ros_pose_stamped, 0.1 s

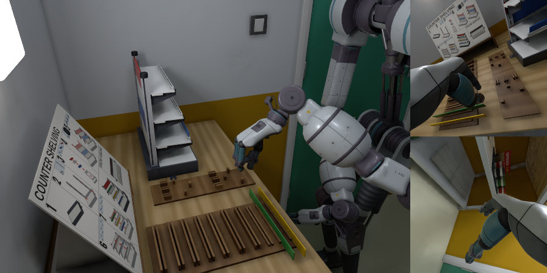R 235 -2 464, -10 -67 -73, 98 -18 3, 119, tips 21 -14 152, 30 130 154, 6 130 154. L 587 210 963, 11 0 -99, -94 -33 -10, 3, tips 21 -41 153, 24 -76 155, 9 -54 93. Base. Camera 838 1021 1534, -13 -87 -48, -99 16 -3
right_pose: {position: {x: 0.2349, y: -0.0020, z: 0.4640}, orientation: {x: 0.718, y: 0.592, z: -0.272, w: 0.245}}
right_gripper: {position: 0.1190}
right_thumb: {thumb_x: 0.0213, thumb_y: -0.0136, thumb_z: 0.1519}
right_index: {index_x: 0.0299, index_y: 0.1297, index_z: 0.1536}
right_middle: {middle_x: 0.0058, middle_y: 0.1303, middle_z: 0.1545}
left_pose: {position: {x: 0.5871, y: 0.2105, z: 0.9632}, orientation: {x: -0.815, y: 0.577, z: -0.044, w: 0.033}}
left_gripper: {position: 0.0035}
left_thumb: {thumb_x: 0.0214, thumb_y: -0.0409, thumb_z: 0.1535}
left_index: {index_x: 0.0237, index_y: -0.0755, index_z: 0.1548}
left_middle: {middle_x: 0.0087, middle_y: -0.0541, middle_z: 0.0929}
base: {forward: 0.0000, left: 0.0000, turn_left: 0.000}

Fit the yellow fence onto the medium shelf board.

right_pose: {position: {x: 0.2347, y: -0.0021, z: 0.4639}, orientation: {x: 0.717, y: 0.593, z: -0.273, w: 0.245}}
right_thumb: {thumb_x: 0.0212, thumb_y: -0.0135, thumb_z: 0.1519}
right_index: {index_x: 0.0300, index_y: 0.1295, index_z: 0.1536}
right_middle: {middle_x: 0.0057, middle_y: 0.1302, middle_z: 0.1545}
left_pose: {position: {x: 0.5687, y: 0.2578, z: 0.9523}, orientation: {x: -0.817, y: 0.575, z: -0.031, w: 0.030}}
left_gripper: {position: 0.0034}
left_thumb: {thumb_x: 0.0213, thumb_y: -0.0406, thumb_z: 0.1534}
left_index: {index_x: 0.0238, index_y: -0.0760, index_z: 0.1556}
left_middle: {middle_x: 0.0087, middle_y: -0.0541, middle_z: 0.0923}
